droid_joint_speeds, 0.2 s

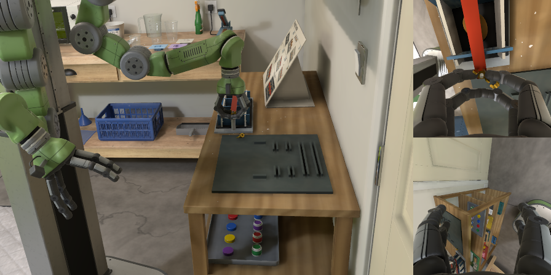R joints 56 -15 -6 145 162 143 -117, 335 -312 129, 56 22 -80, -73 -32 -60, 126, tips 18 -74 147, 18 74 147, -18 74 147, -18 -74 147. L joints 20 -25 70 60 131 132 -61, 437 325 62, 0 0 -100, 99 13 0, 9, tips 18 11 130, 18 -14 130, -18 -6 129, -18 5 129. Torso joints 791. Base. Camera 937 -977 640, -38 82 -42, 92 39 -6

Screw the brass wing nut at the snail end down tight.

[-0.01, 0.00, 0.00, 0.00, 0.00, 0.00, 0.01, 0.00, 0.000, 0.000, 0.000, 0.000, 0.000, 0.000, 0.000, 0.000, 0.000, 0.000, 0.000, 0.000, 0.04, -0.28, 0.37, -0.20, 0.12, -0.18, -2.13, 1.00, 0.000, 0.000, 0.000, 0.000, 0.000, 0.000, 0.000, 0.000, 0.000, 0.000, 0.000, 0.000, 0.000, 0.000, 0.000, 0.00]
